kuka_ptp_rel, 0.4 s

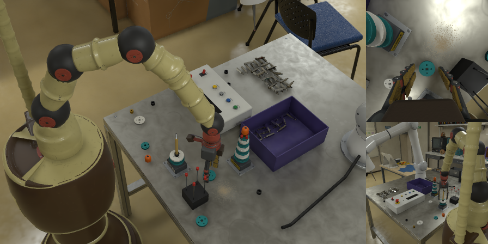R joints 24 24 37 90 0 29 18, 535 -219 35, 0 0 -100, -67 -74 0, 68. Torso joints 250. Base. Camera 39 -1154 1498, 25 62 -74, 92 -39 -1

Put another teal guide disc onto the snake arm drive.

PTP_REL {A1 -0.08, A2 1.06, A3 0.47, A4 -0.48, A5 0.02, A6 -0.98, A7 0.06}
GRIP(46.0)
